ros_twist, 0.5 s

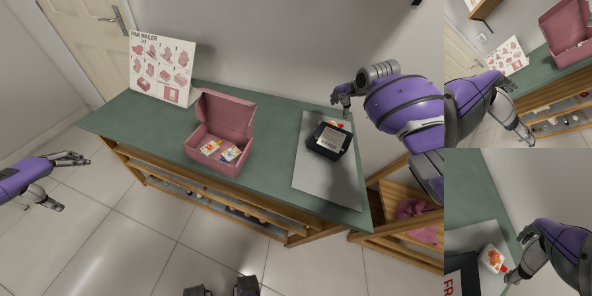R 617 -567 872, -5 -39 -92, 99 -13 0, 74, tips 15 2 125, 21 91 126, 4 91 126, -13 92 122. L 402 340 905, 25 -8 -97, -91 32 -26, 96, tips 15 12 123, 21 -105 124, 4 -106 125, -12 -107 122. Base. Head -9 52. Camera 173 -11 1267, 61 -9 -78, -15 -99 0

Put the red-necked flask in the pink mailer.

right_twist: {linear: {x: 0.002, y: -0.007, z: -0.032}, angular: {x: 0.00, y: 0.00, z: -0.04}}
right_gripper: {position: 0.074}
right_thumb: {thumb_x: 0.000, thumb_y: 0.000, thumb_z: 0.000}
right_index: {index_x: 0.000, index_y: 0.000, index_z: 0.000}
right_middle: {middle_x: 0.000, middle_y: 0.000, middle_z: 0.000}
right_ring: {ring_x: 0.000, ring_y: 0.000, ring_z: 0.000}
left_twist: {linear: {x: 0.000, y: 0.000, z: 0.000}, angular: {x: 0.00, y: 0.00, z: 0.00}}
left_gripper: {position: 0.096}
left_thumb: {thumb_x: 0.000, thumb_y: 0.000, thumb_z: 0.000}
left_index: {index_x: 0.000, index_y: 0.000, index_z: 0.000}
left_middle: {middle_x: 0.000, middle_y: 0.000, middle_z: 0.000}
left_ring: {ring_x: 0.000, ring_y: 0.000, ring_z: 0.000}
cmd_vel: {linear: {x: 0.000, y: 0.000}, angular: {z: 0.000}}
head: {pan: 0.00, tilt: 0.00}
